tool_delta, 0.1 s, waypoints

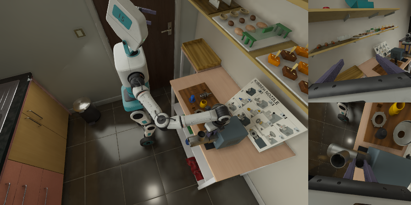R 273 909 365, 0 100 1, 92 0 39, 28. L -69 552 1181, 95 17 -26, -28 6 -96, 128. Base. Camera 1075, -8 82 57, 100 10 0

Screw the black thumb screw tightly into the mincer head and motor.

R500500499499500573497 L500500500 B500500500
